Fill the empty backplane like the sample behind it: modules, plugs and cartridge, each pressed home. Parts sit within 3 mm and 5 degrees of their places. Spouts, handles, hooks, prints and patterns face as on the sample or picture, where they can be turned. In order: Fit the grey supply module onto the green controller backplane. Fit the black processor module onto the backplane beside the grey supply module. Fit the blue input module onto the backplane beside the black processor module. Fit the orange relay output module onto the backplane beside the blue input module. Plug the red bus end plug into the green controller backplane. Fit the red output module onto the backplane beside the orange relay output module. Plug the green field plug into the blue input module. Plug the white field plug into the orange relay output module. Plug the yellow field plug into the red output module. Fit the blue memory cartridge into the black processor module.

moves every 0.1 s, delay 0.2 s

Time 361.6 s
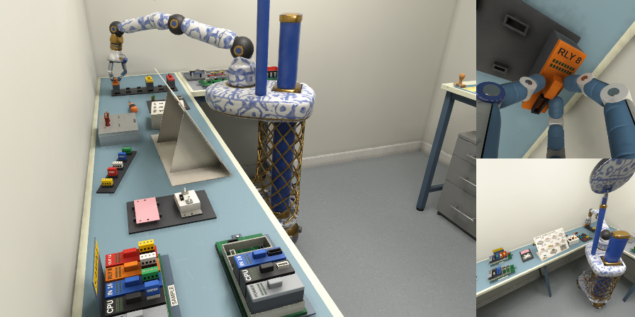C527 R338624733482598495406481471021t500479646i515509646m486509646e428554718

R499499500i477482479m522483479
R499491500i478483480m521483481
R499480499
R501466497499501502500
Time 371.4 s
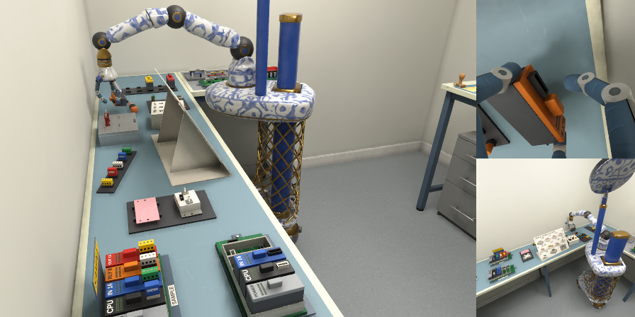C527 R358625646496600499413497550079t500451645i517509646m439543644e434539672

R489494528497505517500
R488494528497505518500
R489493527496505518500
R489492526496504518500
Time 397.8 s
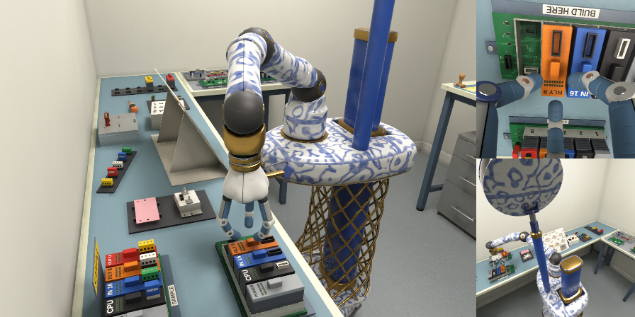C527 R504616399504600500485501401032t500476646i521512647m479512647e510540479

Re518490495
Re517492495
Re516493495
hold
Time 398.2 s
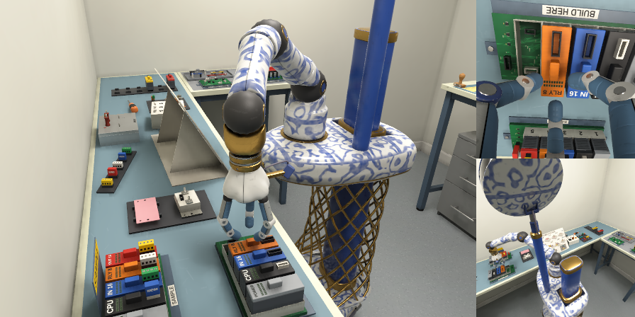C527 R505616399504600500485501401032t500476646i521512647m479512647e518535477

R500499500
R500500500
hold
hold
R497492503
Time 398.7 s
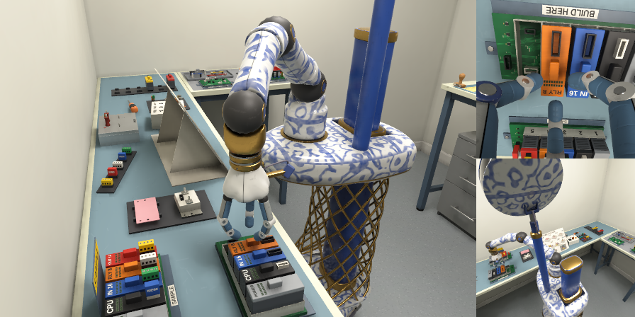C527 R505616399504600500485501401032t500476646i521512647m479512647e522533475

R493484508
R483481518499499500500
R471482528
R462485537499498500500
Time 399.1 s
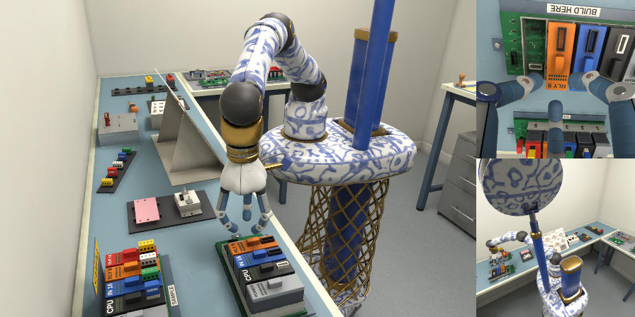C527 R502612401504600500485501401032t500476646i521512647m479512647e522531477

R458489541
R456492544499498500500
R456494544499498501500
R456496544500498501500
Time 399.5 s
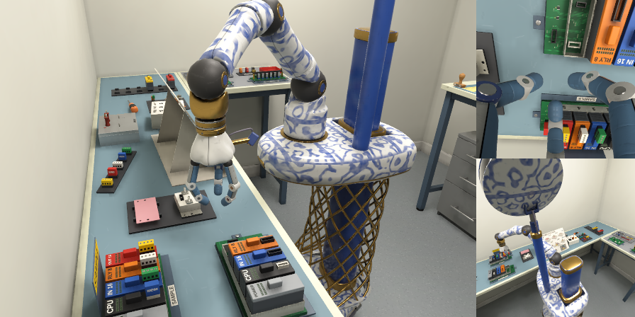C527 R485606418504600498488499401032t500476646i521512647m479512647e516522489

R455498544500498501500
R455500544499498500500
R455501544
R455502544499499501500
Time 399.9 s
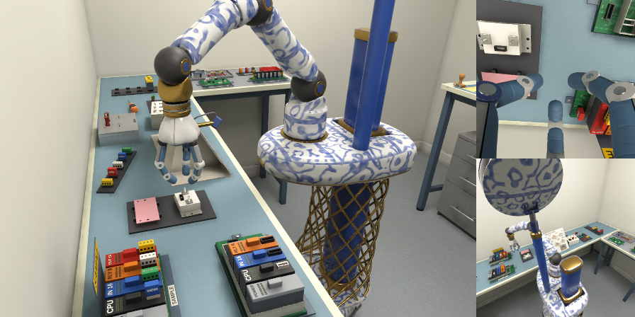C527 R466604437503600496491497400032t500476646i521512647m479512647e510518502

R455503543499498501500
R455504544499498501500
R456506544499498501500
R456508544500498501500
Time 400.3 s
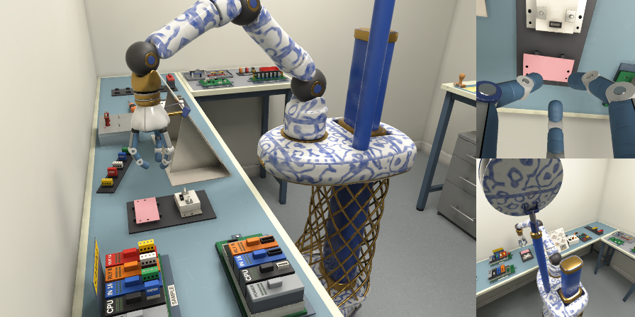C527 R446605457502600494494495400032t500476646i521512647m479512647e503519512

R456509544500498501500
R456511543499498501500
R456514542499499501500
R457518541499499502500
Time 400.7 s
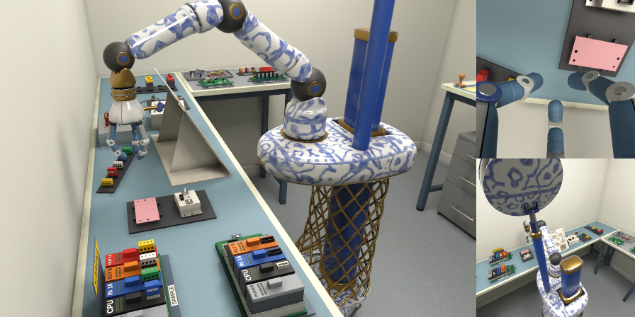C527 R426609476502600493497493400032t500476646i521512647m479512647e494524520

R460522539499498502500
R467526533
R475530525499499501500
R486526513
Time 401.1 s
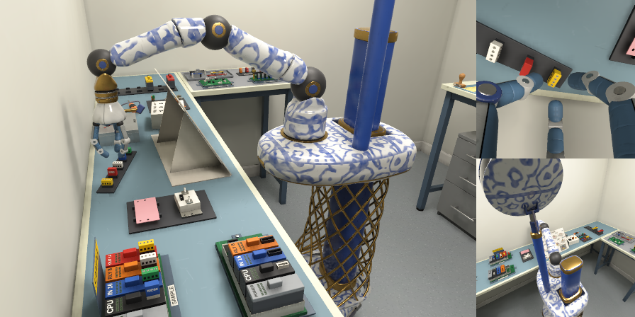C527 R408618494501600492499492400032t500476646i521512647m479512647e484537526

R494518505
R498509501
hold
hold
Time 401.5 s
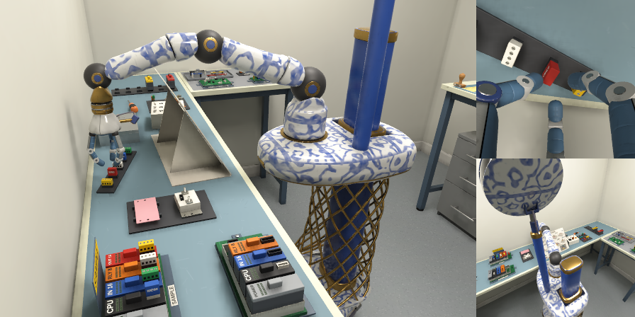C527 R403628499501600491500491400032t500476646i521512647m479512647e478547529

hold
R501508500
R501516501501501501500
R500516501
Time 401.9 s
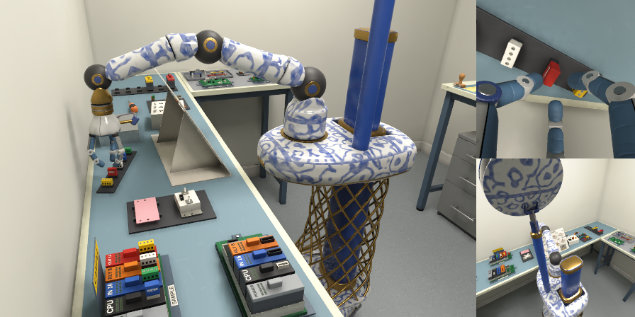C527 R403628499500600491500491400032t500476646i521512647m479512647e478548529

R500513500500500500500
R500507500
R500502500
hold
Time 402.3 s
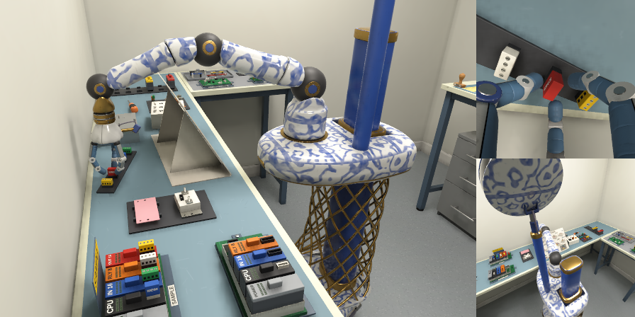C527 R403635500500600492500492400032t500476646i521512647m479512647e478550529

hold
Rt500504500i495497500m505498500
hold
Rt500504501i495497500m505497500
Rt500504501i495497500m505497500
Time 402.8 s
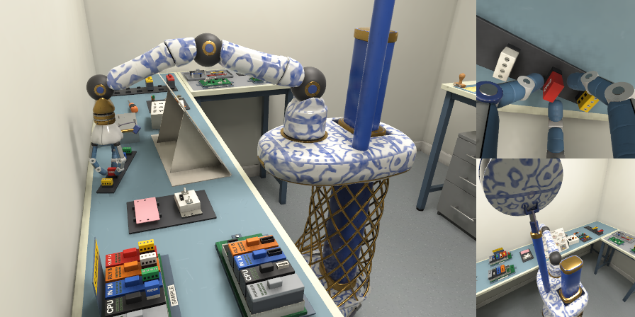C527 R403635500500600492500492400028t500478646i519511647m481511647e478550529

Rt500505500i495497500m505497500
Rt500506500i495497500m505497500
Rt500507497i492495496m508495496
Rt500519489i478486484m522486484
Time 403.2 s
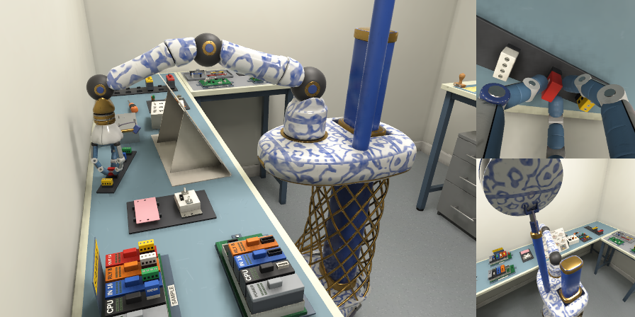C527 R403635500500600492500492400018t500482647i514508647m486508647e478550529

Rt500530480i467480470m532480470
Rt500533477i470479470m530479470
R501495500i471479471m529479471
R501486499500500501500t500531479i471479471
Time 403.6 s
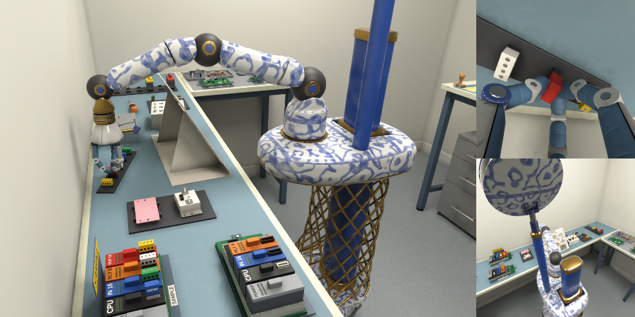C527 R403635500500600492500492400006t500484646i505507643m495507643e478550529

R504476492499499504500
R511469481498498509500
R520470469496498514500
R528475459495497518500
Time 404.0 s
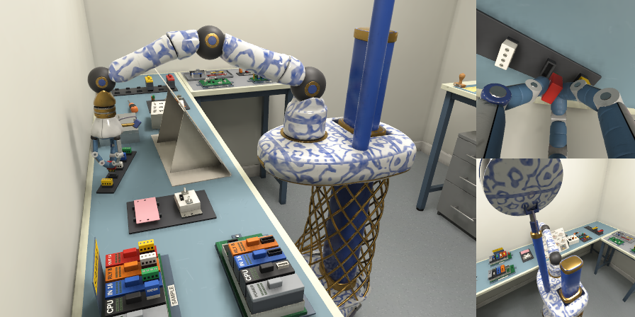C527 R404628497495599491501491400006t500485646i505507643m495507643e480545529

R534481453494496517500
R538487451494496514500
R540491451494496511500
R542493452494495508500
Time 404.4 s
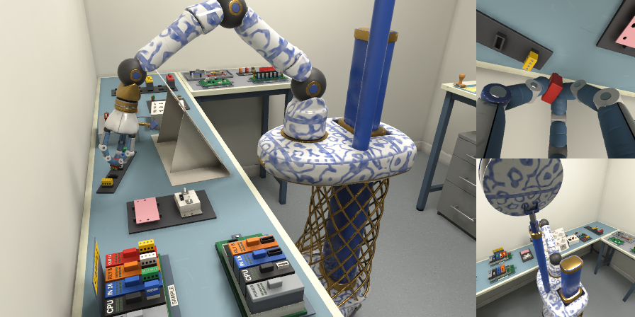C527 R416617478471594482509484402006t500485646i505507643m495507643e495522526

R544495453495495504500
R545497455497496501500
R547499456498496499500
R549500458500495497500
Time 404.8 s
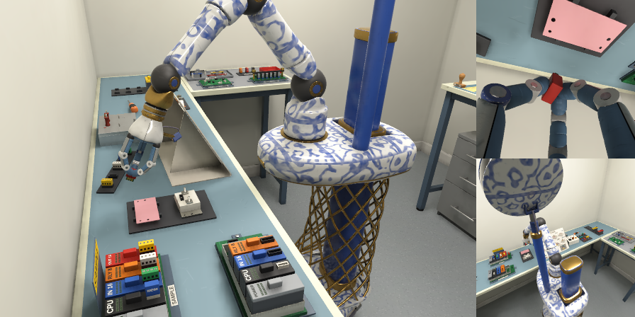C527 R435615457463589473518478404006t500485646i505507643m495507643e507512518

R550501460502495494500
R551502462504496492500
R554504464506496491500
R554505467509496490500
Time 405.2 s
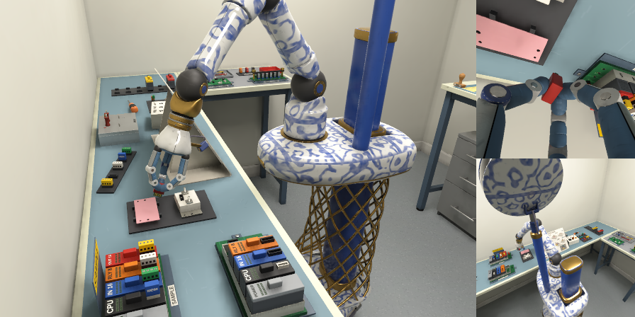C527 R456615438470591472523478405006t500485646i505507643m495507643e516510509

R555508469512496488500
R554512472514496488500
R549516476515496489500
R540521482514497491500
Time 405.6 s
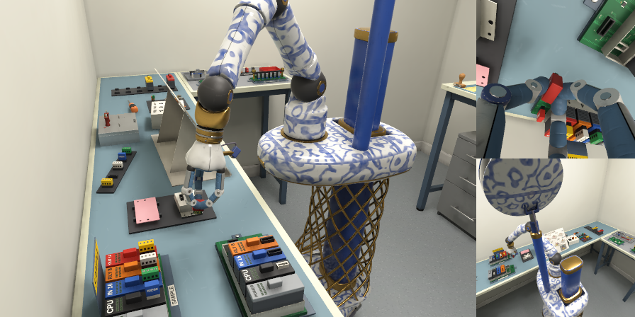C527 R481618424486598485525489404006t500485646i505507643m495507643e519513499

R527522489511498493500
R514520495506499496500
R505514498
R501506500
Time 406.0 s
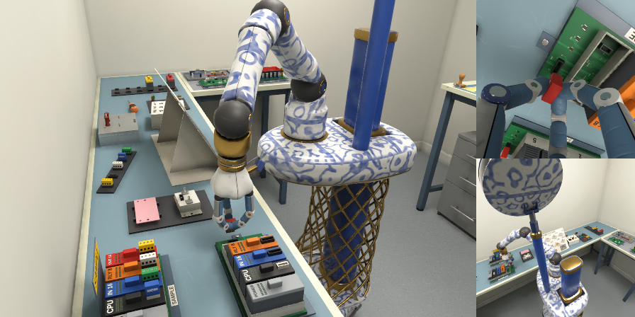C527 R497627418498600504529504404006t500485646i505507643m495507643e519524485

hold
hold
hold
R500502500499500500500
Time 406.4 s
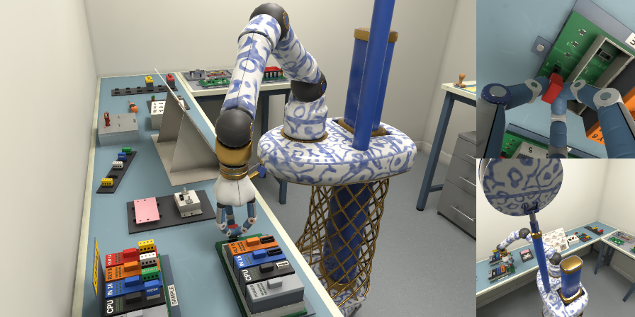C527 R497630418499600504529504404006t500485646i505507643m495507643e519526483

R500505501498500500500
R500505501
R500504500
R500504500
R501503501
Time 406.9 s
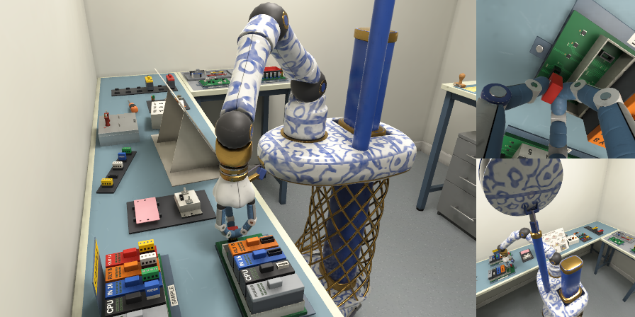C527 R497631418499600502529502404006t500485646i505507643m495507643e518526483

R501503501
R500504500
R500504500
hold
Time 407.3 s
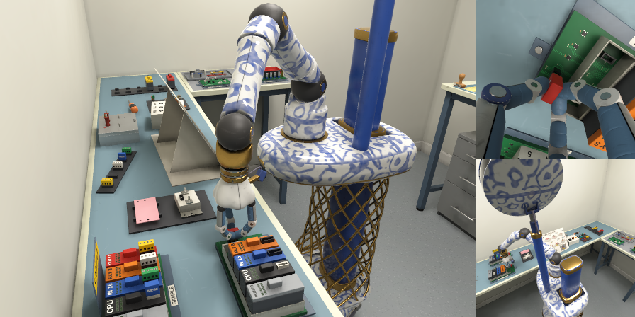C527 R497632418499600502529502404006t500485646i505507643m495507643e518527483

hold
R500508500
R500513500
R500515500
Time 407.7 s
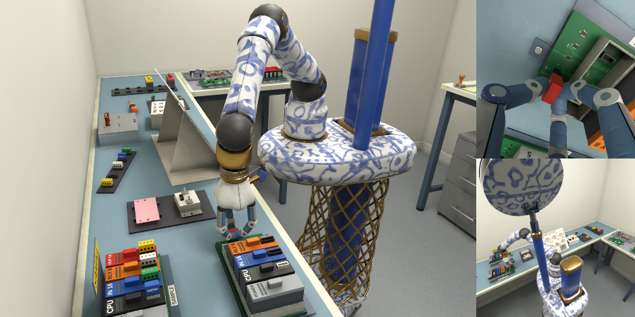C527 R497633418499600502529502404006t500485646i505507643m495507643e518527483

R500517500
R499515500
hold
R500509500
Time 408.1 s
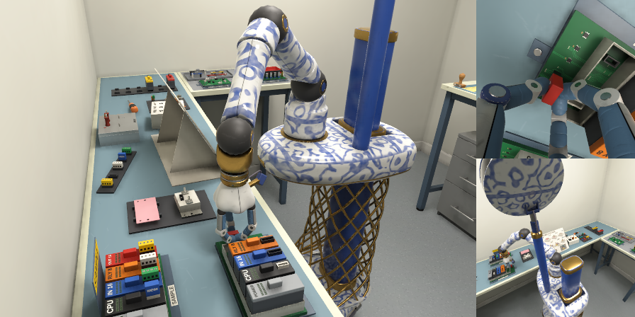C527 R497635418498600502529502404006t500485645i505508643m495508643e518528482

R500505500
R500501500
R500498500
R500498500
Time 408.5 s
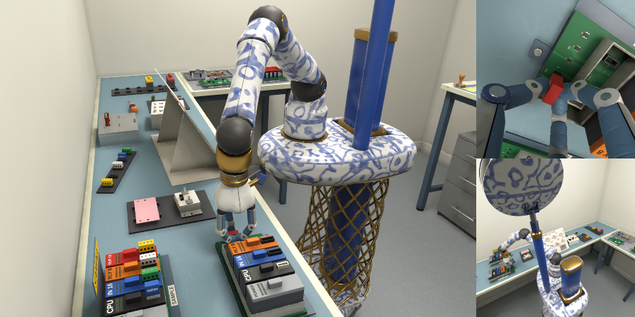C527 R497634418499600502529503404006t500485645i505508643m495508643e518528482

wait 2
Rt500516491i484488487m516488487
Rt500501500i499500500m501500500
Rt500499500i501500500m499500500
R500499500t500499500i501501500m499501500
Rt500499499i501500499m499500499
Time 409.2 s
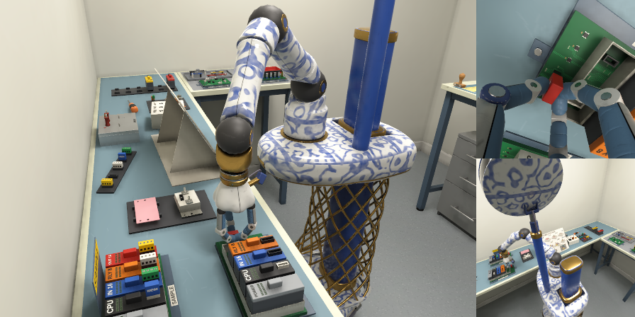C527 R497634418499600502529502404008t500484646i506508644m495508644e518527483

Rt500499499i501501499m498501499
Rt500495500i507502501m492502501
Rt500494500i509502502m490502502
Rt500496501i509501503m491501503
Rt500500501i508501502m493501502
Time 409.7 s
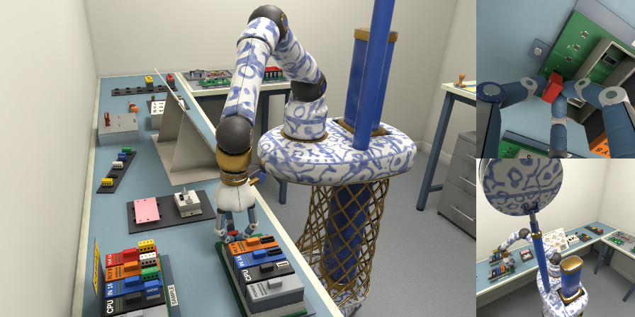C527 R497634418499600502529502404018t500479646i511510644m489510644e518527483

R500495500i507502502m494501502
R500486500i506502501
R500474503i502501501m498501501
R499461506500501500500i499500500m501500500
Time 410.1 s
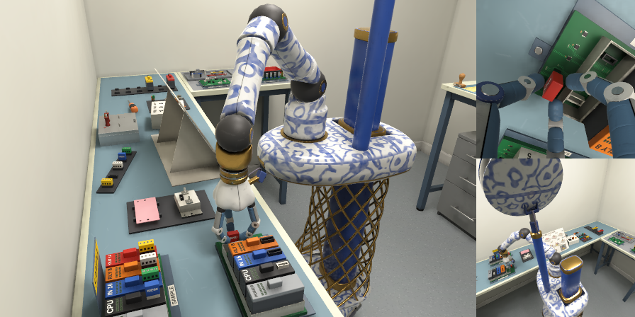C527 R497632418499600502529502404029t500477647i520511647m480511647e518527483

R497451512501503501500
R495446519501504501500
R493447528502505501500
R491450536502507502500
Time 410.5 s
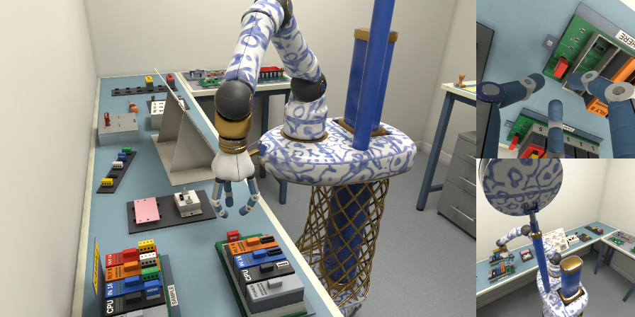C527 R496614422498600502526503403030t500478647i520511647m480511647e521519489

R489457542502509503500
R488463549502511503500
R487469553503512503500
R486473556503512504500
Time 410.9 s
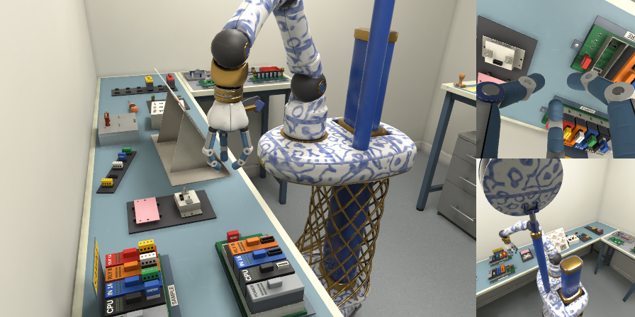C527 R492593438494600504515505401029t500478647i520511647m480511647e528507504

R485478558503512504500
R484482560502513504500
R484486560502513504500
R485489560502513504500
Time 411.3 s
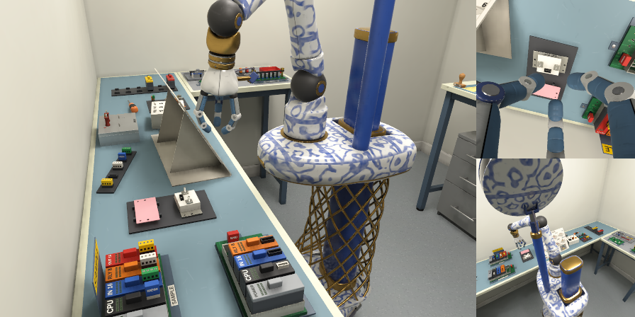C527 R486582463490599508496508400029t500478647i520511647m480511647e538498519

R485491561502513505500
R484493562502513505500
R483495562502513505500
R483497562502513505500
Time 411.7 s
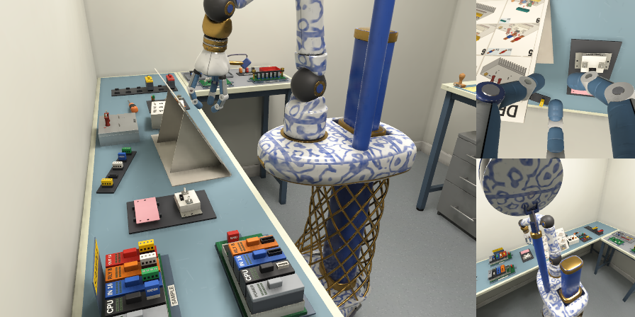C527 R479577489485598512476508403029t500478647i520511647m480511647e548495531

R484498562501514505500
R484499562501513506500
R484501562501513506500
R484503562501513506500
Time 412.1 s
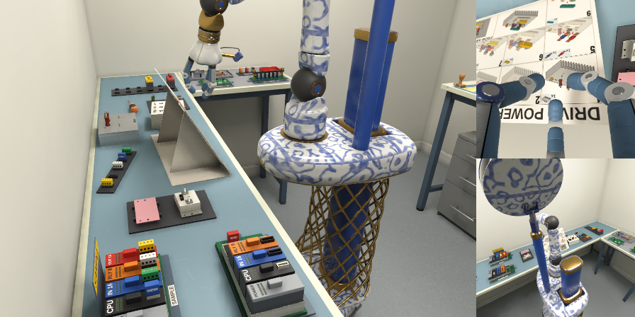C527 R472576516480597516457506410029t500478647i520511647m480511647e556494537

R483504563501513506500
R484505562501513506500
R484506562500513507500
R484507562500512507500
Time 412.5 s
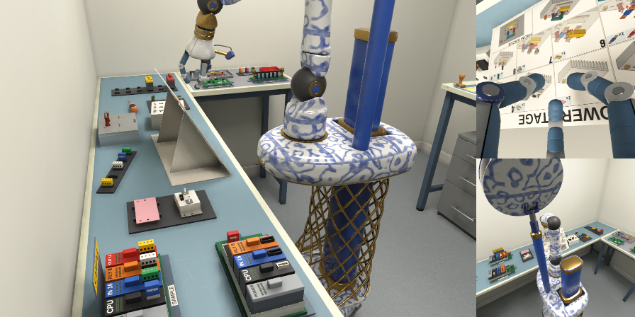C527 R465577543476595520441501420029t500478647i520511647m480511647e558494540

R484508562500512507500
R483509562500513507500
R484510562500513507500
R484512562499512508500
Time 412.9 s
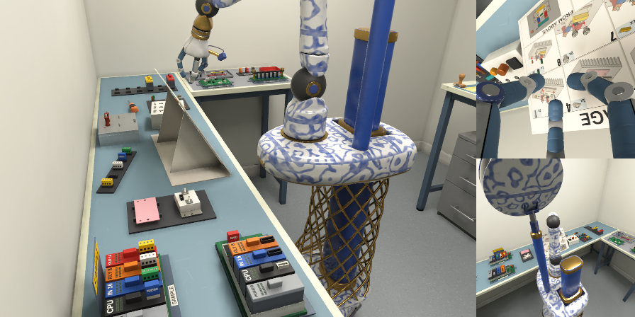C527 R458580570471593523427494432029t500478647i520511647m480511647e553494540

R484513561499511508500
R484514562499512507500
R484516561499512507500
R485518561499511508500
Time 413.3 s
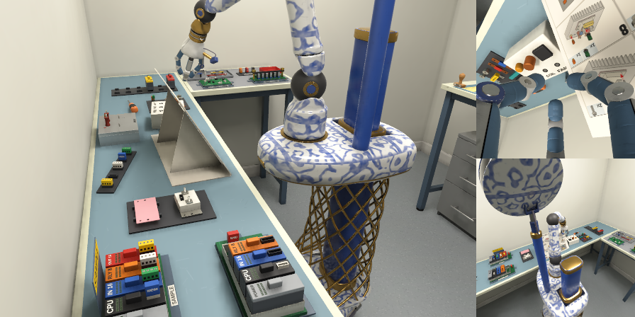C527 R451585596466590527417484446029t500478647i520511647m480511647e540496542

R486520556499510508500
R488522549500509507500
R491521537500507505500
R495517523500505503500
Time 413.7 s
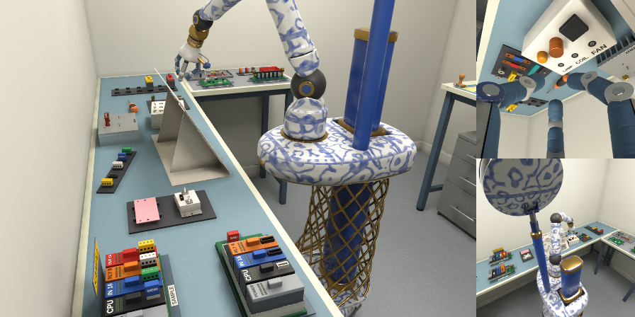C527 R445593621461587530412474461029t500478647i520511647m480511647e524501551

R498511512
R499505504
hold
hold
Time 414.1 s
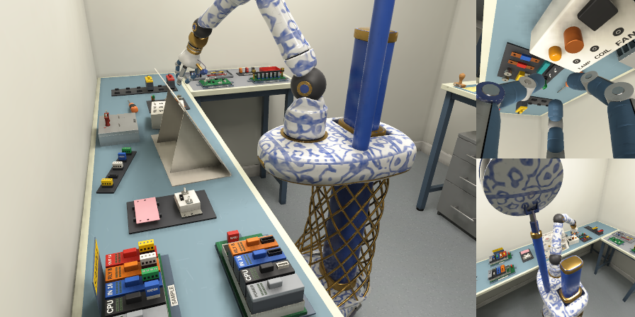C527 R443599630460586532410471466029t500478647i520511647m480511647e518506558

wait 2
B500499500
B500496500
B500491500
B499485500
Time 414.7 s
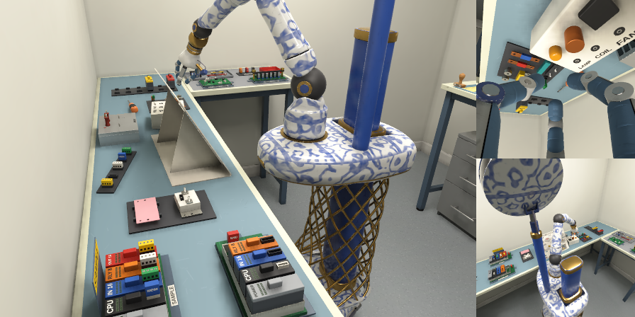C527 R443599630460586533410471466029t500478647i520511647m480511647e517506558

B499480500
B499476500
B499472501
B499468501
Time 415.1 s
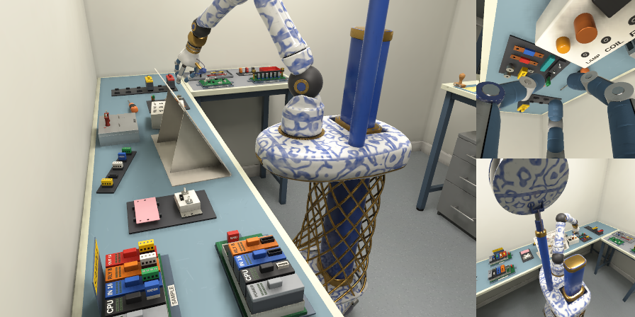C527 R441599637460586533410471466029t500478647i520511647m480511647e516506564

B499464500
B499460500
B499457500
B498455501
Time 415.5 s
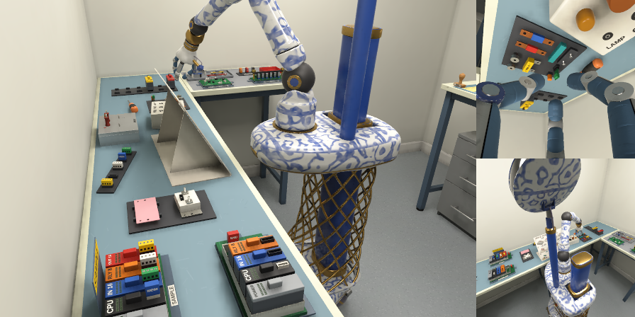C527 R437599651460586533410471466029t500478647i520511647m480511647e512506577

B498452501
B498450501
B498449500
B498447500
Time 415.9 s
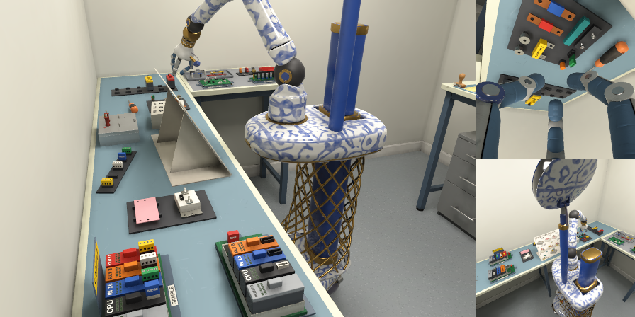C527 R431599671460586532411471466029t500478647i520511647m480511647e507506596

B499447500
B499446501
B498447501
B498448501
